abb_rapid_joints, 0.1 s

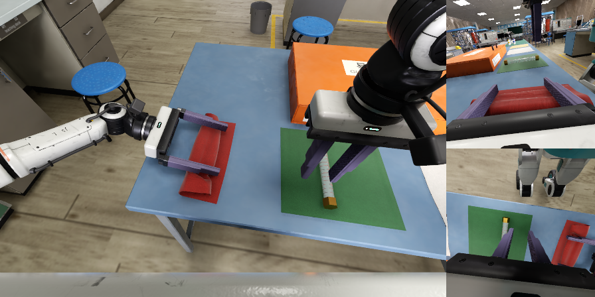R joints 94 51 -82 132 -81 96 -90, 326 -178 122, 1 0 -100, 15 99 0, 40. L joints 52 40 -74 81 -36 57 -97, 447 11 29, -14 -96 -26, -99 15 -1, 127. Torso joints 301. Base. Head 0 55. Camera 142 0 459, 57 0 -82, 0 -100 0
T_ROB_R: MoveAbsJ [94.3,51.2,-82.4,131.7,-81.0,96.2,-90.3], vmax, fine, tool0;
T_ROB_R: g_MoveTo 39.8;
T_ROB_L: MoveAbsJ [51.7,40.4,-73.5,80.9,-36.1,56.8,-97.0], vmax, fine, tool0;
T_ROB_L: g_MoveTo 127.3;
Set_torso [300.8];
Set_base [0.0,0.0,0.0];
Set_head [0.0,55.0];

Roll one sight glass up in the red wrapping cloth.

T_ROB_R: MoveAbsJ [94.3,51.1,-82.4,131.6,-80.9,96.2,-90.3], vmax, fine, tool0;
T_ROB_L: MoveAbsJ [51.5,39.7,-73.7,80.7,-36.4,56.2,-96.7], vmax, fine, tool0;
T_ROB_L: g_MoveTo 127.9;
Set_base [0.0,-0.1,0.0];
